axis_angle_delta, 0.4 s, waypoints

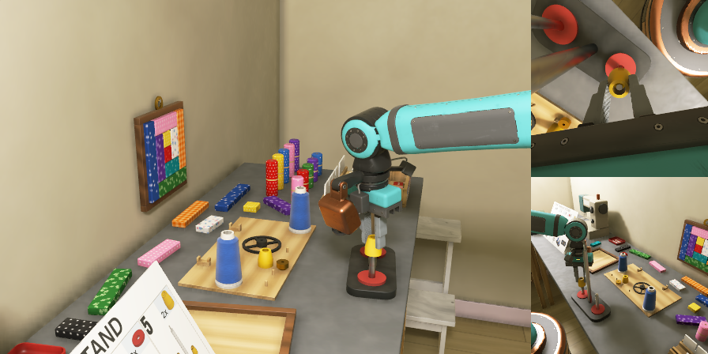R 436 -97 108, -4 -12 -99, -95 31 0, 26. Base. Camera 30 867 572, 54 -78 -31, -82 -57 0

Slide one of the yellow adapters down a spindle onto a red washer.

position: 0.0 -0.1 -4.7; rotation: -0.19 0.97 0.15 0.1; gripper: 1.9
base: 0.0 0.0 0.0
